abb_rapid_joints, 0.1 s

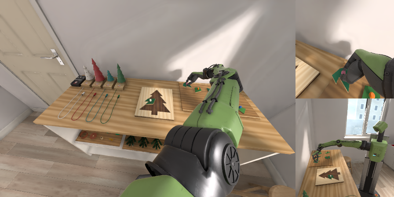R joints -44 87 26 58 139, 290 -763 73, 34 39 -85, 72 -69 -3, 3, tips 15 33 124, 16 58 125, 7 45 63, -10 43 55. Torso joints 645. Base. Head -49 46. Camera 104 -61 562, 46 -52 -72, -75 -66 0
MoveAbsJ [-44.2,86.9,26.0,58.0,139.3], vmax, fine, tool0;
g_MoveTo 3.0;
Set_thumb [15.3,33.3,124.1];
Set_index [15.8,57.8,125.4];
Set_middle [6.9,44.8,62.8];
Set_ring [-10.1,43.2,55.4];
Set_torso [645.1];
Set_base [0.0,0.0,0.0];
Set_head [-48.6,45.8];

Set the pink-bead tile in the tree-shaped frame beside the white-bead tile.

MoveAbsJ [-44.1,86.8,25.7,58.4,139.2], vmax, fine, tool0;
g_MoveTo 0.0;
Set_thumb [16.2,47.7,119.2];
Set_index [18.1,43.7,120.4];
Set_ring [-10.1,43.3,55.3];
Set_base [-15.6,-0.3,2.1];
